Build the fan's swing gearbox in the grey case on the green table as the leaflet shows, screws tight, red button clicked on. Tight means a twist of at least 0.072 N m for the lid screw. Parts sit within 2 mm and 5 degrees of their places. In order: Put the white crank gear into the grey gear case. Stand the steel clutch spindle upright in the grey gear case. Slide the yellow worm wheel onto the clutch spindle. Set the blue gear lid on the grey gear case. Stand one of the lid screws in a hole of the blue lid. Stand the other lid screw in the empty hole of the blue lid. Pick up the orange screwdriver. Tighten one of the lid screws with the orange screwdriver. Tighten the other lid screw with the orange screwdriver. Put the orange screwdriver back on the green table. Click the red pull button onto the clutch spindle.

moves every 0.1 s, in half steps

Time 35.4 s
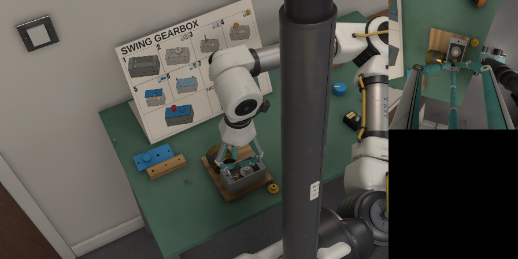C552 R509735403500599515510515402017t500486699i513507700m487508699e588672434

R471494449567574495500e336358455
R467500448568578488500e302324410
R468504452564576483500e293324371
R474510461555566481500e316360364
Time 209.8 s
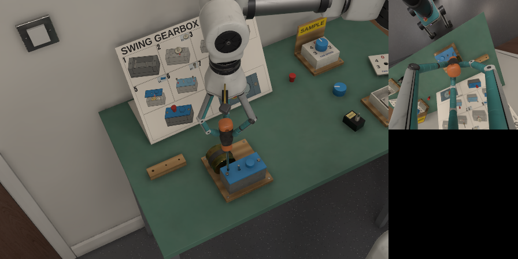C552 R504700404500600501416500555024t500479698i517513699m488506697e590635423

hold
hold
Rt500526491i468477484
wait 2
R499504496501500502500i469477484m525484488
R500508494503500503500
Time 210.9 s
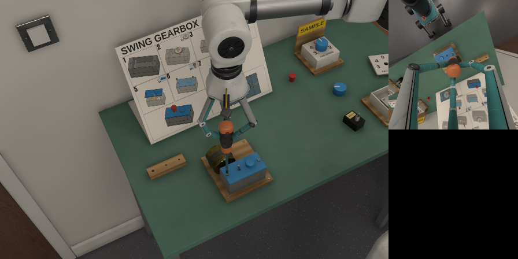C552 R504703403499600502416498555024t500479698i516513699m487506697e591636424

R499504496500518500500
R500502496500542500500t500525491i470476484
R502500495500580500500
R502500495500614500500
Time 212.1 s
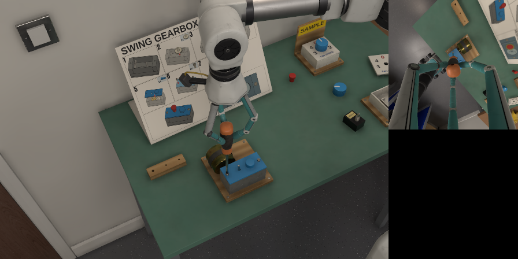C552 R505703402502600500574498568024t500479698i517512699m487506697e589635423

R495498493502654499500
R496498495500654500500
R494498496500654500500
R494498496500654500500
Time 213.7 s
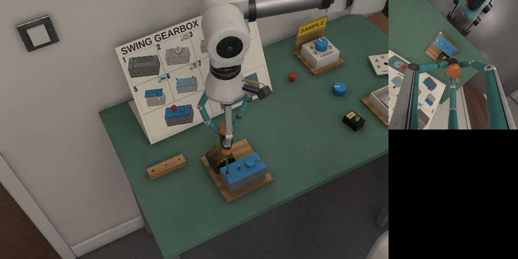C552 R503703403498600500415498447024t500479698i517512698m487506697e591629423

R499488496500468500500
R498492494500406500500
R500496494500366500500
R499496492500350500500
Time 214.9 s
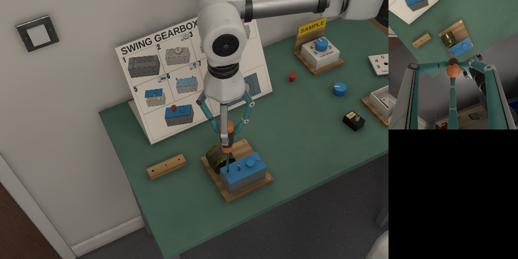C552 R504702401502600499588498453024t500479698i517512698m487506697e589634423

R504498499500340500500e500500500
R504498499500340500500
R504498499500340500500
R503496501500340500500
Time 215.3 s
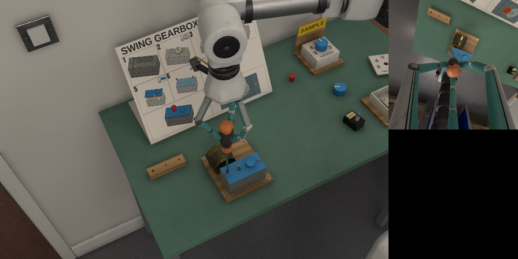C552 R505702401502600500592498538024t500479698i517512698m487506697e589634423

R501498502500340500500
R499498503500340500500
R498498501500340500500
R498496501500340500500
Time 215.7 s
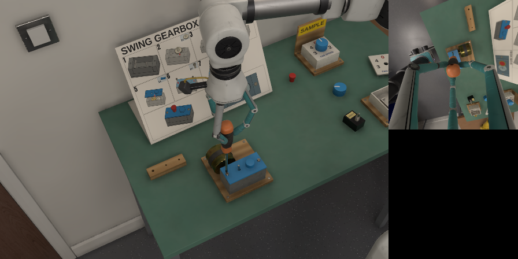C552 R505702402501600502529498596024t500479698i517512698m487506697e590635423

R498496501500340500500
R496498501502346499500
R496498500502388499500
R497498499500436500500
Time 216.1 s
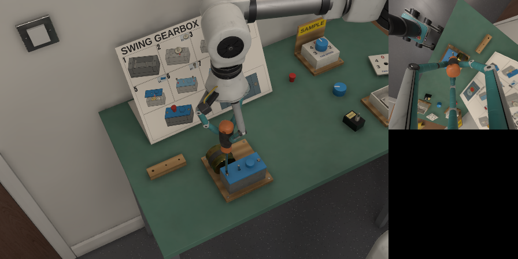C552 R504702403500600502450498586024t500479698i517512698m487506697e590636424

hold
hold
hold
hold
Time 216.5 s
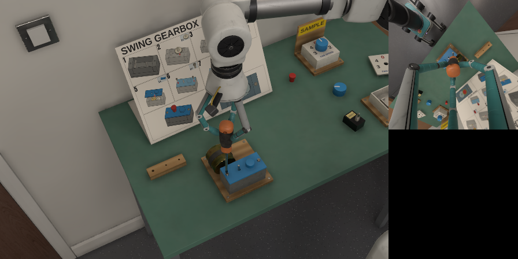C552 R504702403499600502440498580024t500479698i517512698m487506697e591636424

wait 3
R500498496
R500500496
R501502497
R501504497
R501506497
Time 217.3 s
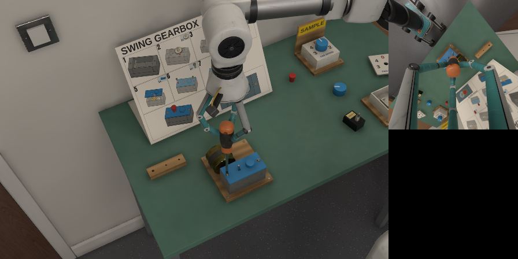C552 R505703403499600502440498580024t500479698i517512698m487506697e591636424

R500506496502502499500
R500504496502518499500
R500500494500542500500
R500498494500580500500
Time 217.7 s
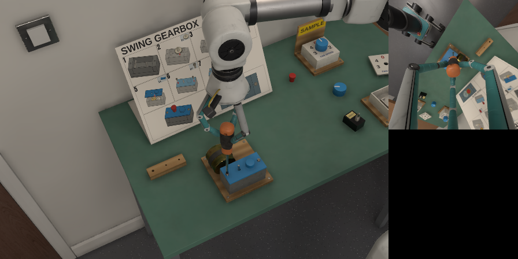C552 R505703403500600502451498587024t500479698i517512698m487506697e591637424

R500498494500614500500
R500498494500638500500
R499498492500650500500
R498498490500654500500e495492498
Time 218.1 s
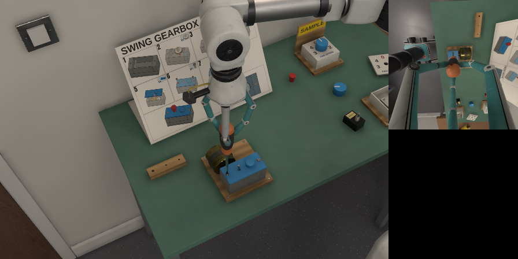C552 R505704402501600502523498597024t500479698i517512698m487506697e590636423

R498498490500656500500i470473483m524485489
R496498491502656499500
R495498493500656500500
R493498494500656500500
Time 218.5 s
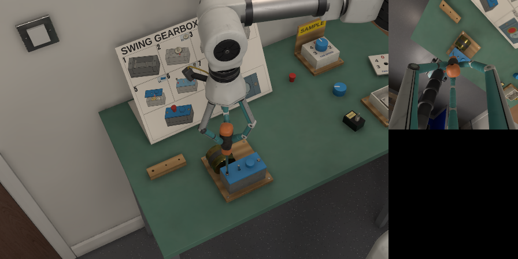C552 R505704401502600500589498546024t500479698i517512698m487506697e589635423

R494498496500656500500t500527490i469473482m524484488
R494500496502656499500
R494500496502656499500
R493498498500656500500t500529490i467473482m526484488
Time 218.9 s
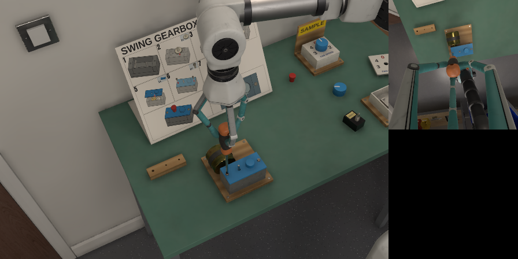C552 R504704401502600499593498463024t500478698i517511698m487506697e589635423

R494498500500656500500t500530489i466473481m527483487
R494498502500656500500
R496498501500656500500
R496498501500656500500e507490502
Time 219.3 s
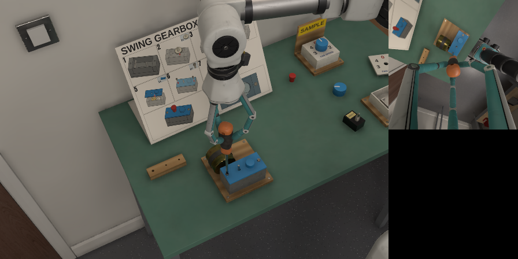C552 R503704402500600498532498405024t500478698i517512698m487506697e589634423

R498498501500656500500
R499498503500656500500
R501498502500656500500
R501498502500656500500
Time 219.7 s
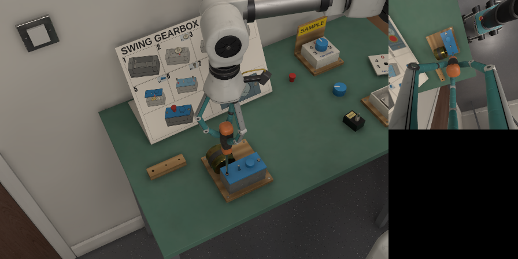C552 R503704402498600499449498414024t500478698i517512698m487506697e591632423

R503498501500648500500
R502492499500602500500
R499488498500544500500i467473481m526483488
R499488496500468500500
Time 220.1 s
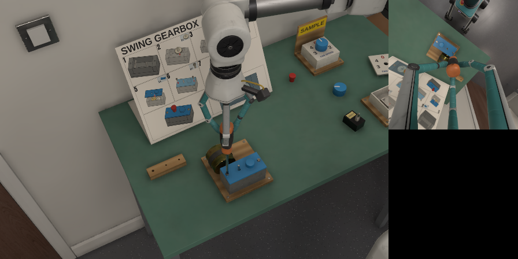C552 R503703403498600500414498449024t500478698i517512698m487506697e591630423

R496490495500406500500t500526491i471475484m522486490
R497496493500366500500t500520494i478478488m515490494
R496498491500348500500t500523493i474476486m519487492
R496498491500344500500t500527491i470474484m523485490
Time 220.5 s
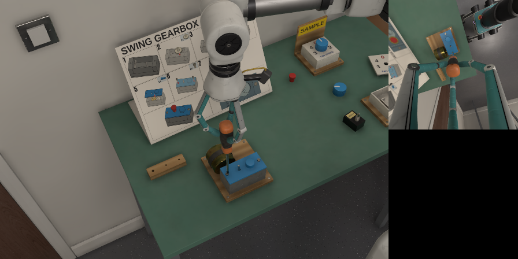C552 R503702402498600498467498406025t500478698i517511698m487505698e591632423

R498496490500342500500t500530489i467473481m526483487
R501496491502340499500
R501498491502340499500t500529490i468473482m525484488
R503498492502340499500
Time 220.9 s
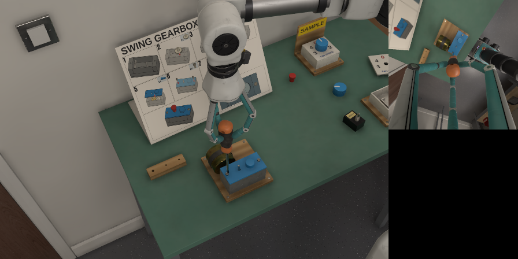C552 R503702401500600498551498414024t500478698i517511698m487505697e589633423

R503498492500340500500
R504498494500340500500
R505498496500340500500t500528490i469474483m524485489
R505496496500340500500
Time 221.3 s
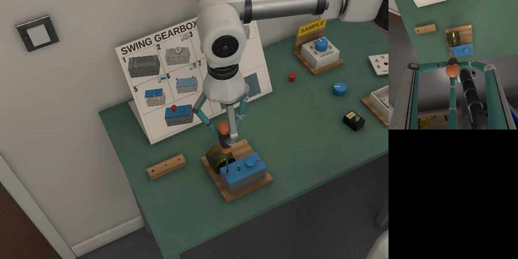C552 R504702401502600499599498485024t500478698i517511698m487505697e589635423

R506496498500338500500
R504496499500338500500
R504498500502340499500
R503498501500340500500
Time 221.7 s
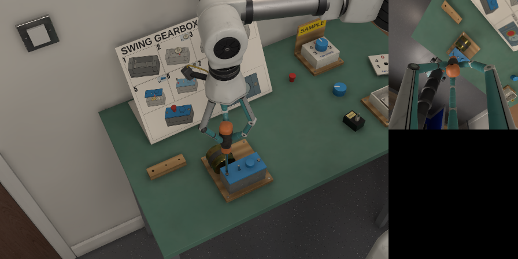C552 R505702401502600501574498567024t500478698i517511698m487505697e589635423

R503498501500340500500
R501498504500340500500
R500498504500340500500
R499498503500340500500
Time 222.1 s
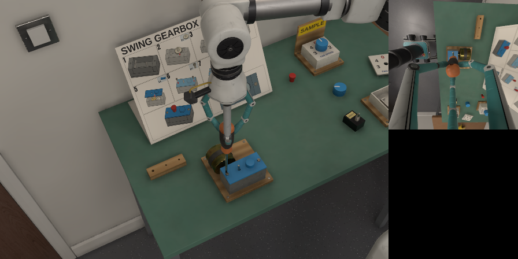C552 R505702403500600502495498600024t500478698i517511698m487505697e590636424

R496498501500348500500
R498498501500388500500
hold
R499496498502472499500
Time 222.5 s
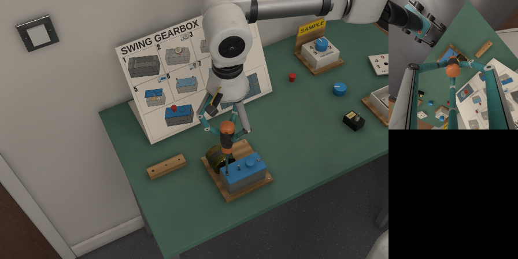C552 R505702403499600502441498581024t500478698i517511698m487505697e591637424

hold
hold
R499498496500500500500
hold
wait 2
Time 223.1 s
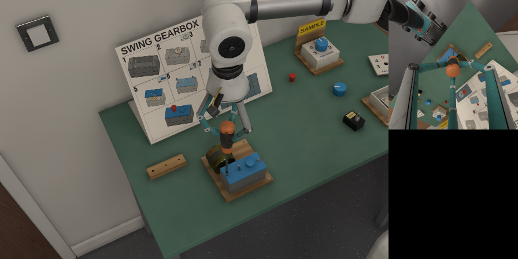C552 R505702403499600502439498579024t500478698i517511698m487505697e591637424

hold
R495500498501500497500
R493502498502500495500
R493504498
R495506498
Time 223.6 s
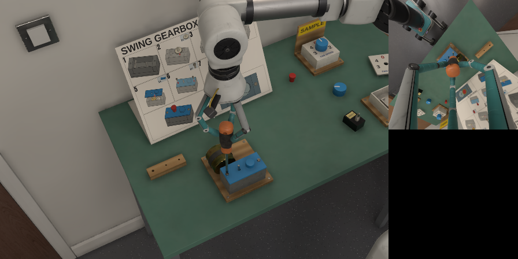C552 R504703403501600503439499579024t500478698i517511698m487505697e589637423

R497506497
R499506496500502500500
R499504498500518500500
R501502497500542500500
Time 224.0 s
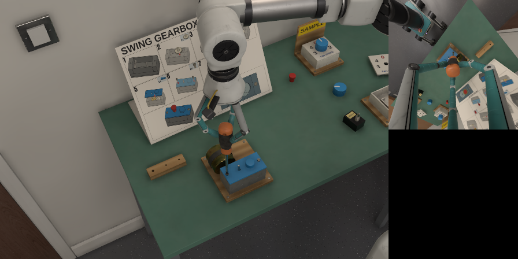C552 R504704403502600503443499582024t500478698i517511698m487505697e589637423

R503500497500582500500
R504500494500616500500
R504500494500640500500e504492500
R503500492500650500500
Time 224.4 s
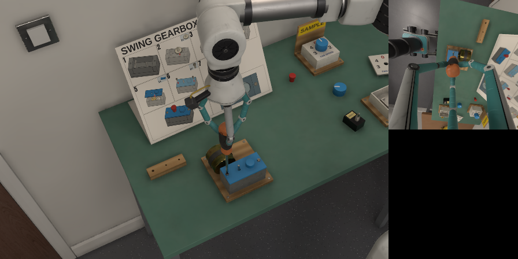C552 R505704403503600501501499600024t500478698i517511698m487505697e589637423

R502500493500654500500
R501500491500656500500
R499502492500656500500
R498502490500656500500
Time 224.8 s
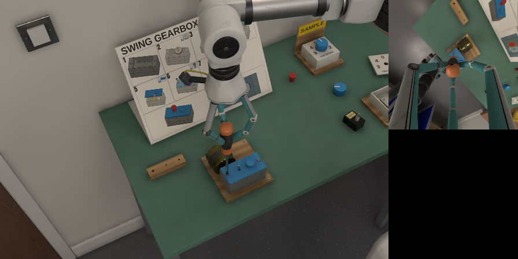C552 R505704402502600499576499565024t500478698i517511698m487505697e589636423

R498500490500656500500
R496500491500656500500
R494502491500656500500
R493502494500656500500
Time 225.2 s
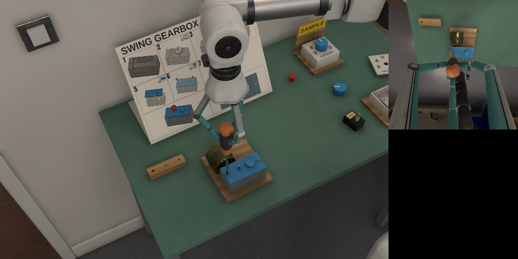C552 R504704401500600497599499484024t500478698i517511698m487505697e590635423

R493502494500656500500
R494502496500656500500
R495502498500656500500
R493502498500658500500
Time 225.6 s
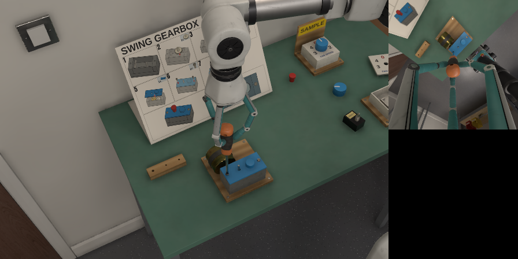C552 R503704401498600498552499415024t500478698i517511698m487505697e591634424

R494502500500658500500
R494502500500656500500
R494502502500656500500
R496502501500656500500
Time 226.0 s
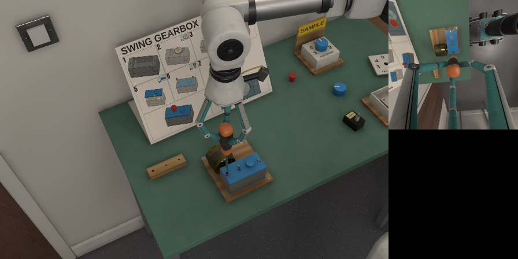C552 R502704402497600500469499405024t500478698i517511698m487505697e591632423

R497502503500656500500
R499500503500648500500
R498496501501602502500
R499490498501544502500
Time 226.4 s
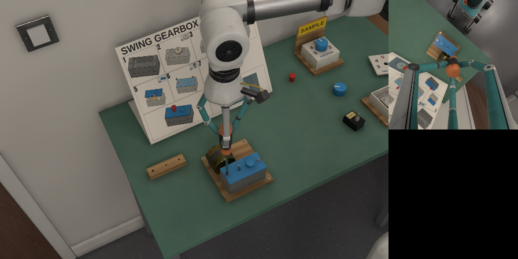C552 R502704403498600502414499449024t500478698i517511698m487505697e590630423

R498490494500468500500
R499490492500406500500
R499494492500366500500
R501496491500348500500
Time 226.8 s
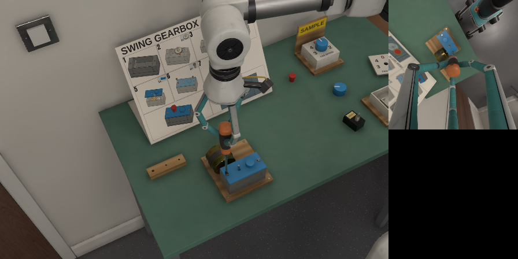C552 R502703402497600501447499415024t500478698i517511698m487505697e590631423

R503498492500342500500
R503498492500340500500
R503498492500340500500
R504498494500340500500e501510502
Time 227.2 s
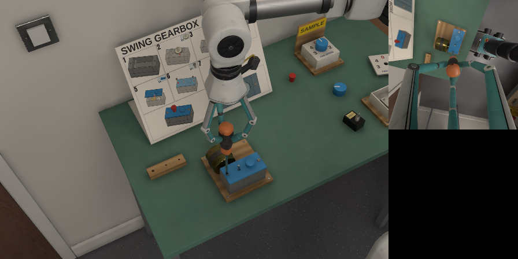C552 R503703401498600498532499405024t500478698i517511698m487505697e591634424

R505498496502340499500
R505498496502340499500
R506500498500340500500
R504498499500340500500
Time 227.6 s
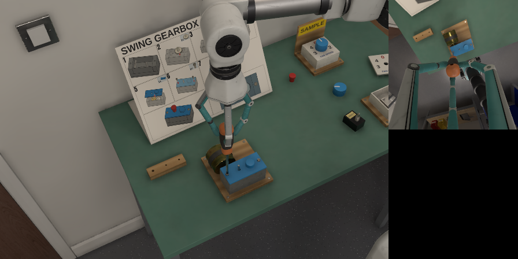C552 R504703401500600497593499464024t500478698i517511698m487505697e590635423

R503498501500340500500
R503496501500340500500
R503498501500340500500
R501498502500340500500
